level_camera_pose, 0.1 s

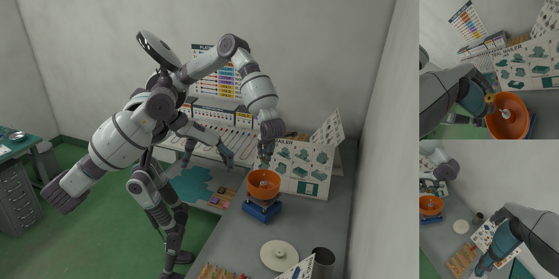R -30 554 787, 1 100 0, 99 -1 -11, 119, tips 21 -14 152, 30 130 154, 6 130 155. L 239 800 1179, 0 100 1, 16 1 -99, 23, tips 22 -35 153, 34 -79 154, 8 -78 154. Base. Camera 1127, -2 51 86, 100 3 0
R493638447501600500599499489119t500500500i500500500m500500500 L560700545500600501516501401023t500500500i500500500m500500500 B500500500

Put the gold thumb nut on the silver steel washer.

L559708542500600500522500402008t501483496i498510497m500507497
